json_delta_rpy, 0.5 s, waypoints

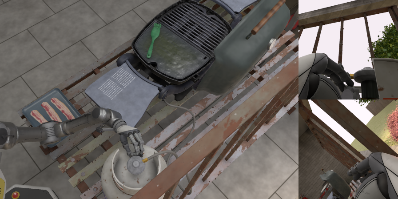R 482 -46 675, 0 100 -7, 100 0 0, 104, tips 9 -10 133, 25 112 135, 7 113 135, -11 113 131. L 640 261 409, 42 -88 -21, -49 -3 -87, 50, tips 13 -15 134, 26 -82 136, 7 -81 136, -11 -44 71. Camera 659 -199 1747, 1 48 -88, 100 7 6

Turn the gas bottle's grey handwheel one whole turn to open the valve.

{"right": {"position": {"x": 0.3, "y": -0.1, "z": -0.2}, "rotation": {"roll": 0.0, "pitch": 0.1, "yaw": 0.0}}, "left": {"position": {"x": 0.2, "y": -0.4, "z": -0.4}, "rotation": {"roll": 0.0, "pitch": 2.4, "yaw": -0.1}, "grip": 0.29, "thumb": {"thumb_x": 5.5, "thumb_y": -49.3, "thumb_z": -16.7}, "index": {"index_x": -2.6, "index_y": 24.8, "index_z": -6.6}, "middle": {"middle_x": -1.0, "middle_y": 22.5, "middle_z": -8.9}, "ring": {"ring_x": 0.0, "ring_y": -0.1, "ring_z": -5.7}}}
